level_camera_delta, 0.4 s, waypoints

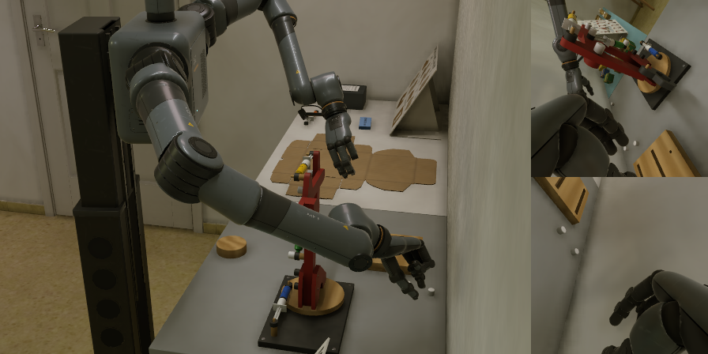R 298 759 1156, 49 83 -28, 63 -12 77, 13, tips 17 26 124, 25 67 125, 6 44 75, -13 40 66. L 201 685 1591, 41 91 -10, 17 4 99, 30, tips 17 -23 123, 26 -70 125, 6 -70 124, -13 -40 66. Base. Camera 907, -1 41 91, 100 1 0

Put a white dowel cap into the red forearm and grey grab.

R505528477500499493499t500500500i500500500m500500500r500500500 L500500499500500500499t500501500i500500500m500500500r500500500 B500500500
